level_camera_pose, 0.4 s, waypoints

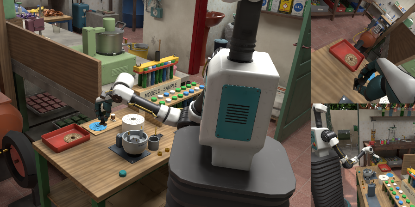R -192 717 1317, -1 100 1, -80 -1 60, 12, tips 15 34 124, 24 62 125, 6 59 125, -10 43 56, -22 42 51. Base. Camera 881, 3 43 90, 100 -6 0
R452679579499600501420499560012t500500500i500500500m500500500r500500500l500500500 B500500500

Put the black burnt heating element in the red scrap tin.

R452679579499600501420499560000t504533484i496480492m499485492r501499500 B543478548
